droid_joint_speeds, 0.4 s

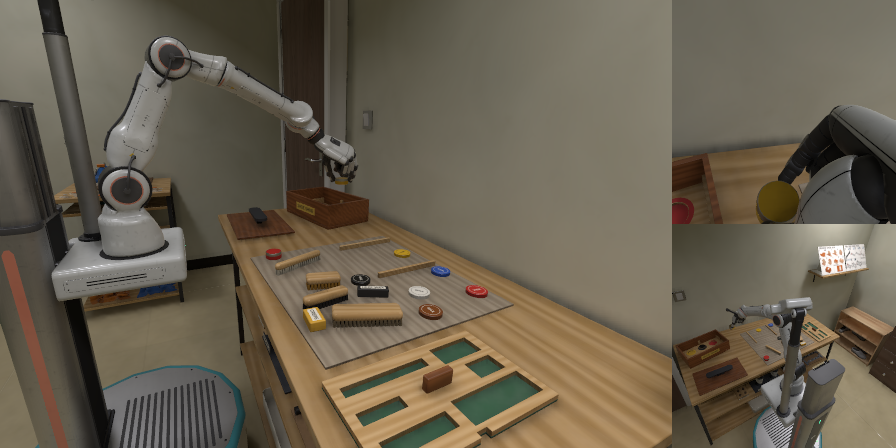R joints -10 18 97 -29 27 62, 769 136 227, 23 37 -90, 85 -53 0, 28, tips 21 33 176, 21 99 178, 9 64 90, -15 60 80, -31 60 72. Torso joints 478. Base. Camera 204 -1056 440, 40 87 -29, 91 -41 1

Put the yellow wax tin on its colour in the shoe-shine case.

[-0.40, 0.36, -0.50, -0.44, 0.32, 0.46, 0.91, 0.000, 0.000, 0.000, 0.000, 0.000, 0.000, 0.000, 0.000, 0.000, 0.000, 0.000, 0.000, 0.000, 0.000, 0.000, 0.000, 0.000, 0.000, 0.000]
